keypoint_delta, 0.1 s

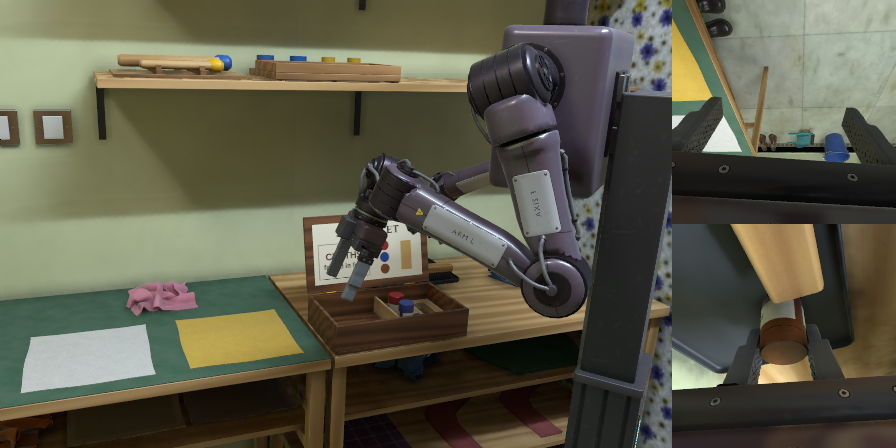R 186 619 1759, -43 90 -3, 8 0 -100, 37. L 24 408 1079, -37 92 -9, 22 0 -97, 110. Base. Camera 662, 1 27 96, 100 -4 0

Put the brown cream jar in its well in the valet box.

R499499499501501495501501504 L500500500 B500500500
